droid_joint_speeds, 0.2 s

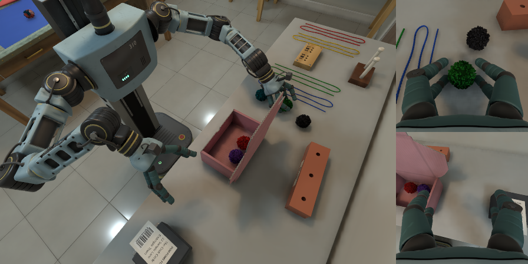R joints 69 65 -47 121 64 -77 128, 550 -236 192, 73 15 -67, 21 -98 0, 112, tips 19 -66 131, 19 66 131, -19 66 131, -19 -66 131. L joints 55 50 -54 93 -142 57 -49, 675 280 32, 76 -1 -64, -1 -100 0, 46, tips 19 31 131, 19 -32 131, -19 -32 131, -19 32 131. Torso joints 552. Base. Camera 719 -317 688, -35 37 -86, 80 59 -7

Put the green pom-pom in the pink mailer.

[0.00, 0.00, 0.00, 0.00, 0.00, 0.00, 0.00, 0.00, 0.000, 0.000, 0.000, 0.000, 0.000, 0.000, 0.000, 0.000, 0.000, 0.000, 0.000, 0.000, 0.00, 0.00, 0.00, 0.00, 0.00, 0.00, 0.00, 0.71, 0.000, -0.016, 0.001, 0.000, 0.019, 0.001, 0.000, 0.022, 0.001, 0.000, -0.019, 0.001, 0.000, 0.000, 0.000, 0.00]
